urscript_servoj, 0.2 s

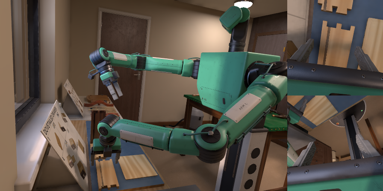R joints 91 28 -88 73 119 -102 73, 620 -129 323, -45 22 -87, -42 -91 -1, 92. L joints 56 12 -64 63 -112 75 -50, 686 5 48, -1 -34 -94, -100 2 0, 94. Torso joints 703. Base. Camera 805 760 506, -33 -92 -19, -94 32 9
servoj([1.5913, 0.4893, -1.5399, 1.2758, 2.0738, -1.7727, 1.2800]) # right
rq_move(41) # right
servoj([0.9736, 0.2127, -1.1138, 1.0918, -1.9590, 1.3140, -0.8780]) # left
rq_move(37) # left
set_torso([0.703])
set_base([0.000, 0.000, 0.0000])

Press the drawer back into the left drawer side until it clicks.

servoj([1.5914, 0.4897, -1.5398, 1.2768, 2.0741, -1.7725, 1.2806]) # right
servoj([0.9612, 0.2048, -1.1210, 1.0675, -1.9656, 1.2891, -0.8931]) # left
set_base([0.000, 0.000, 0.0001])
